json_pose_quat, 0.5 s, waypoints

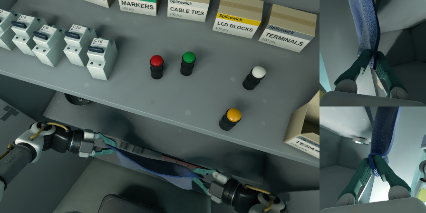R 375 -189 875, 23 85 -47, -90 0 -43, 2. L 376 81 876, 22 -85 -48, 91 0 42, 2. Camera 279 -105 1504, 39 12 -91, 30 -95 0
{"right": {"position": [0.375, -0.189, 0.875], "rotation": [0.472, -0.677, 0.528, 0.201], "gripper": 0.002}, "left": {"position": [0.376, 0.081, 0.876], "rotation": [0.468, 0.676, 0.532, -0.202], "gripper": 0.002}}

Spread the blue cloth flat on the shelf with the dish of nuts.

{"right": {"gripper": 0.000}, "left": {"rotation": [0.469, 0.676, 0.531, -0.202], "gripper": 0.000}}
